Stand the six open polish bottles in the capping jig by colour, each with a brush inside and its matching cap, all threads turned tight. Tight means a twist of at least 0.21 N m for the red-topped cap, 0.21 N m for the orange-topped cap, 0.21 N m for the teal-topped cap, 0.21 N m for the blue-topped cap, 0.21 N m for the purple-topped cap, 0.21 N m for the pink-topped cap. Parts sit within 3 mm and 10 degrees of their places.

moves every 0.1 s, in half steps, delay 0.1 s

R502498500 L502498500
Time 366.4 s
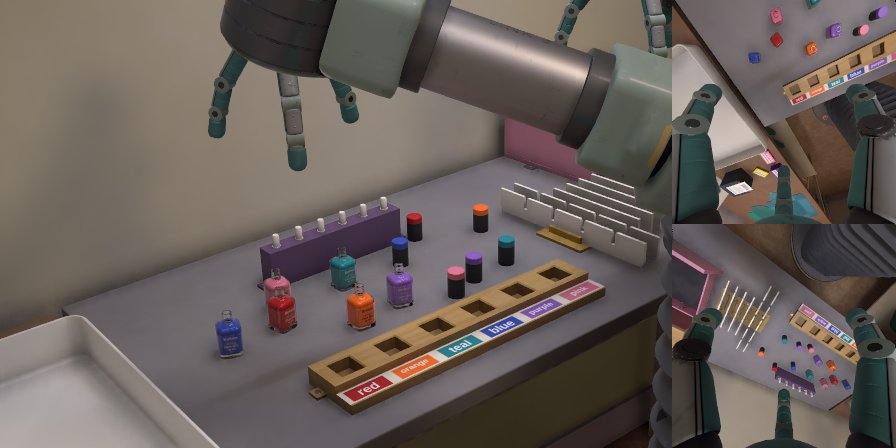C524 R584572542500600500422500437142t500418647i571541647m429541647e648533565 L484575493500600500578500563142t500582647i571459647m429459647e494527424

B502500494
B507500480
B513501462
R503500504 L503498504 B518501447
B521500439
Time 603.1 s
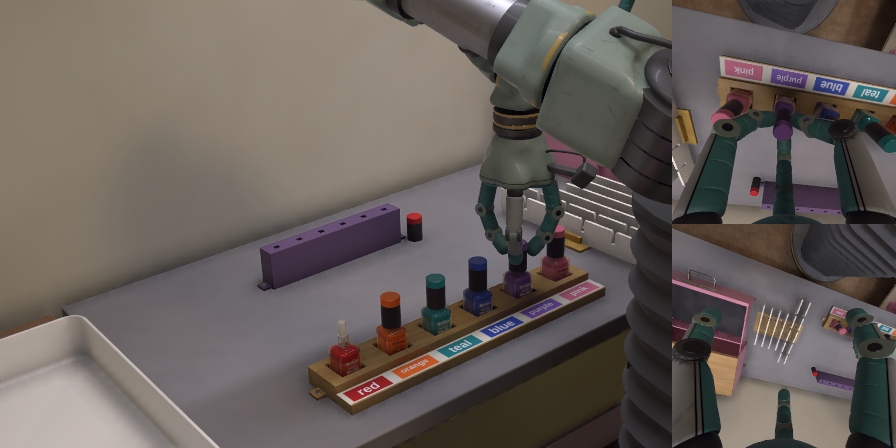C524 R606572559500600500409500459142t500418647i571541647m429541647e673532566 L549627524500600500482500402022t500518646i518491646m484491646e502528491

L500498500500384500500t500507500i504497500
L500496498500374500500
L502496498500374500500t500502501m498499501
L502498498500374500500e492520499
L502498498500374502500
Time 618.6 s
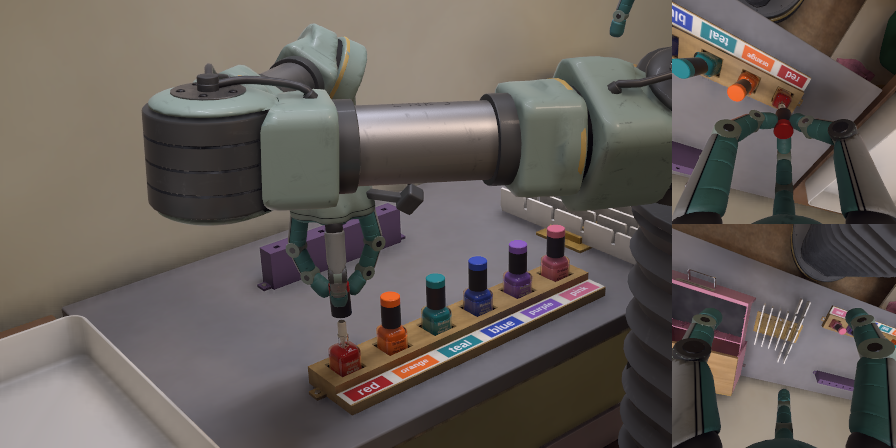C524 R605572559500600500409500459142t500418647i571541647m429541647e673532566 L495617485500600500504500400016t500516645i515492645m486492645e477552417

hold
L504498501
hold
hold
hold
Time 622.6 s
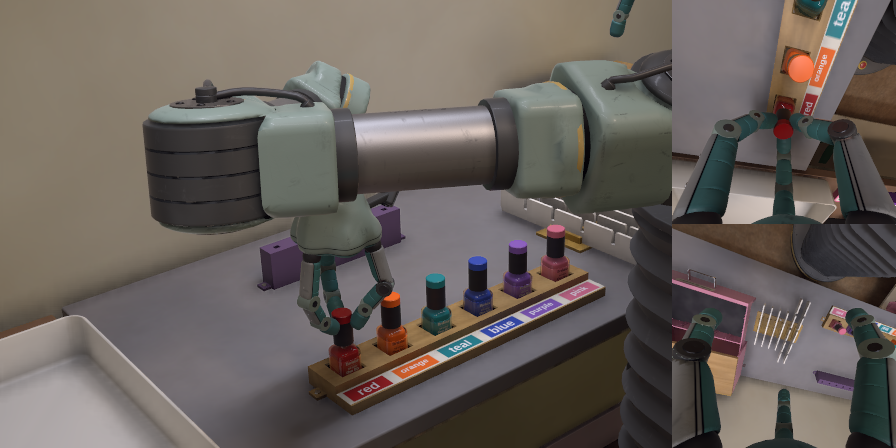C524 R605572559500600500409500459142t500418647i571541647m429541647e673532566 L495626485500600500592500460017t500516645i515492645m486492645e476555419

L502498500500576500500
L502498498500544500500
hold
Lt501491496i486506493
L504498499
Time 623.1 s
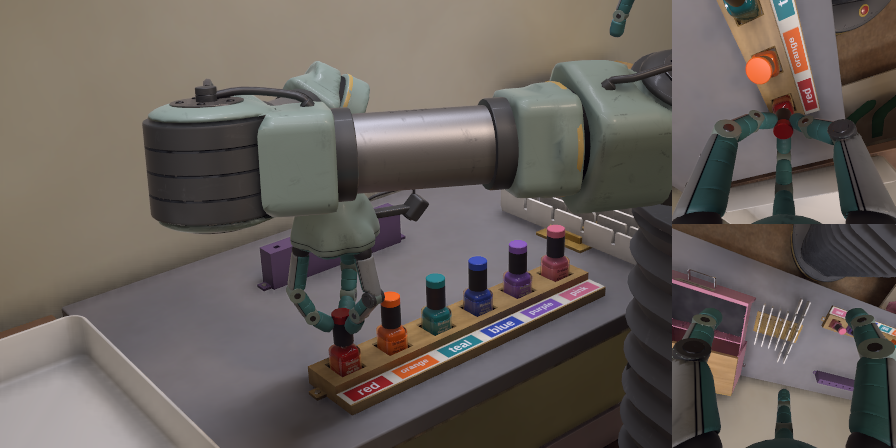C524 R605572559500600500409500459142t500418647i571541647m429541647e673532566 L495626485500600500571500430016t500516645i515492645m486492645e476555419

hold
hold
L502496500t500496498i493503497m507503497
Lt500501500i500501500m501500500
Lt500502500i501499500m499499500
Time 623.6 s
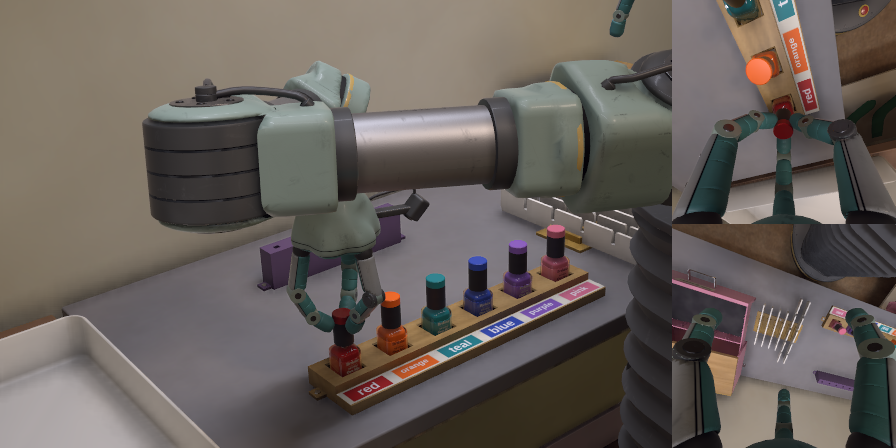C524 R605572559500600500409500459142t500418647i571541647m429541647e673532566 L495626486500600500572500430018t500517645i515491645m486492645e476555419

L502496498500492500500t500502500i502499500m498499500
L502496498500456500500t500503500i503498500m497498500
L504496497500414500500t500505500i504497500m495497500
L504496499500386500500t500505501m495497501
L502496500500376500500t500504501i503498501
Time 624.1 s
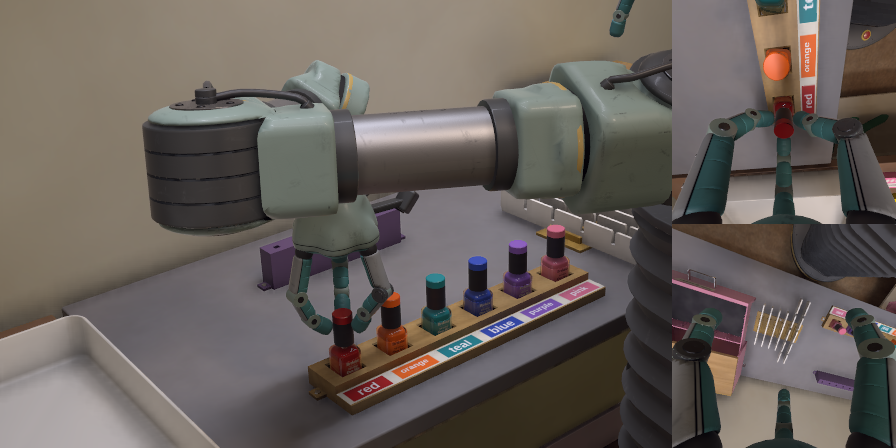C524 R605572559500600500409500459142t500418647i571541647m429541647e673532566 L495626485500600500590500457028t500522646i519489646m481489646e476556419

L502498500500374502500m498499501e498500502
L502498500500374502500
L502496500500374502500t500501500
L502496500500374500500m499500500
L502498498500374500500
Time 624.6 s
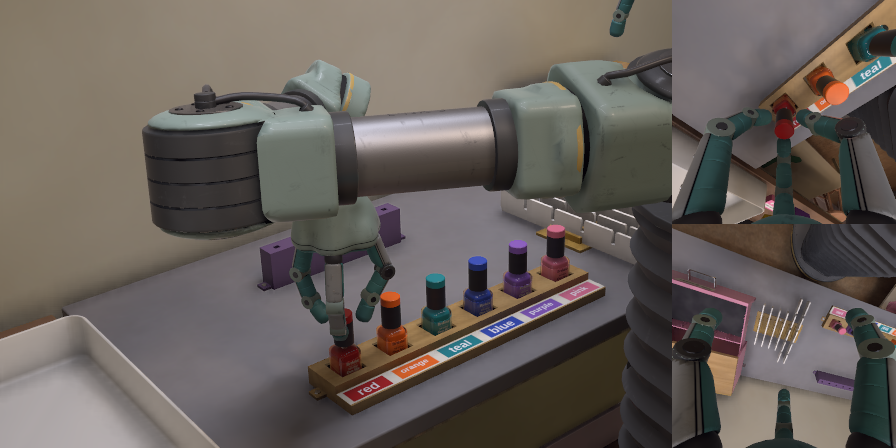C524 R605572559500600500409500459142t500418647i571541647m429541647e673532566 L495626486500600500580500559034t500525647i521488646m479488647e476557419

L504498497500374500500
L504498497500374500500e500500502
L504496499500374500500
L502496500500376502500
L502496500500374502500
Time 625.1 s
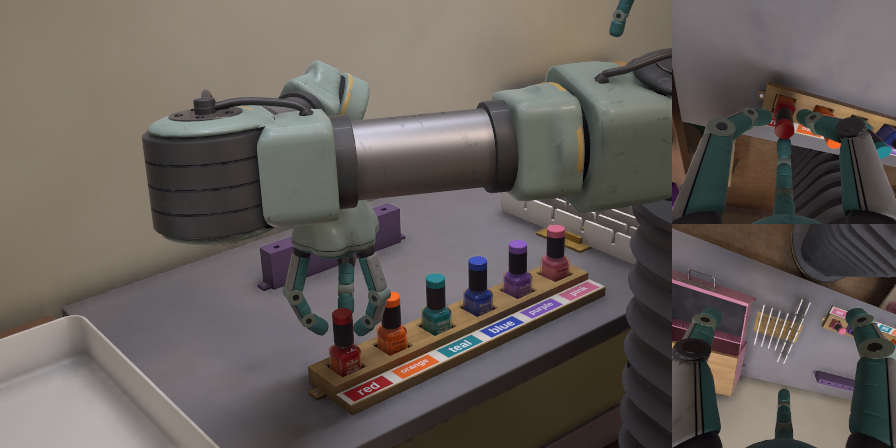C524 R605572559500600500409500459142t500418647i571541647m429541647e673532566 L495626486501600500505500600034t500525647i521488646m478488647e476557418

L502498500500374500500
L502496500500374500500
L502498498500374500500
Re498500498 L502496498500374500500e499498504
Re494506501 L504498499500374500500
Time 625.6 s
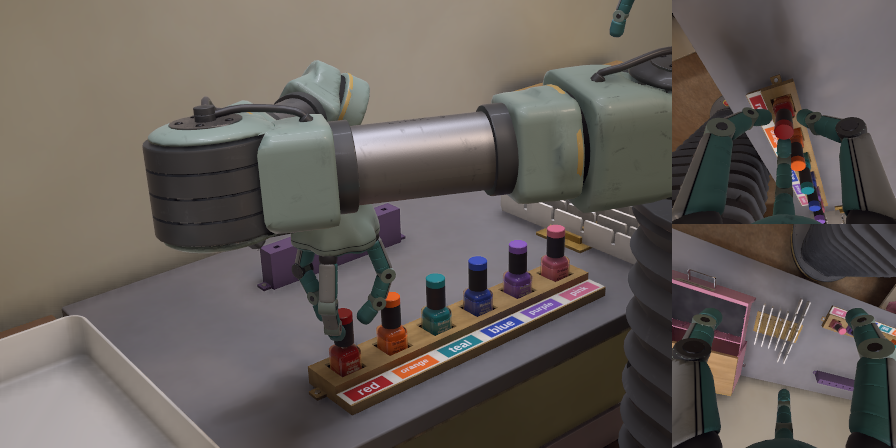C524 R605572559500600500409500459142t500418647i571541647m429541647e673532566 L495626485500600500414500551034t500525647i521488646m478488647e476558418

L502496500500378500500
L504496499500400500500
L502496500500426500500
L502498498500458500500
hold
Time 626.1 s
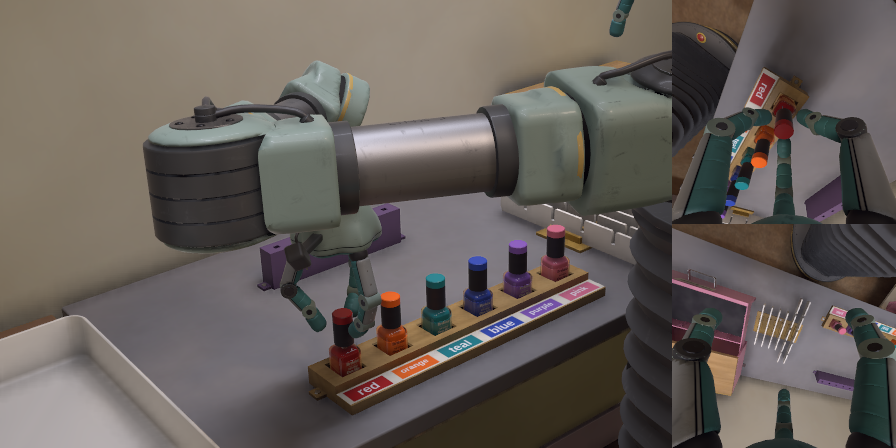C524 R605572559500600500409500459142t500418647i571541647m429541647e673532566 L495626486500600500401500483034t500525647i521488646m478488647e476559418

hold
L504496499
hold
Lt500496500i497502500m504502500
L502498500t500495500i496502500
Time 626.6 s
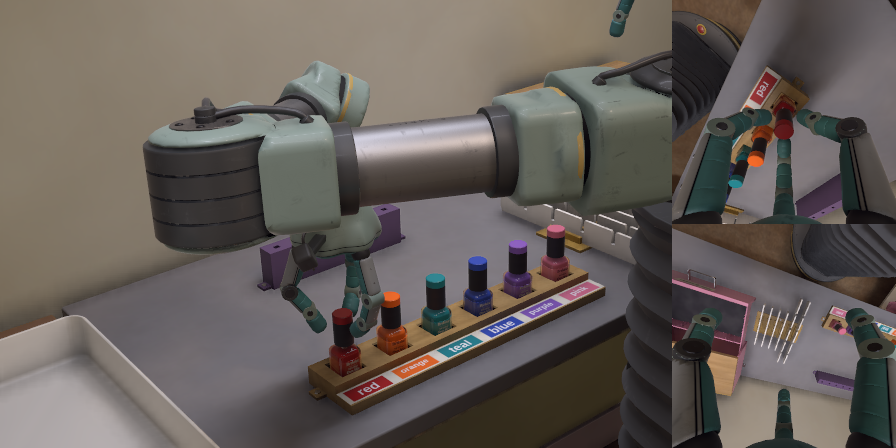C524 R605572559500600500409500459142t500418647i571541647m429541647e673532566 L495626485500600500402500481033t500524647i521488647m479488647e476559418

L502500500t500495500i496502500m504502500
Lt500495500i496502500m505502500
Lt500495500i496502500m504502500
Lt500493497i490506496m510506496
L504496499500506500500t500485493i481511489m519511489
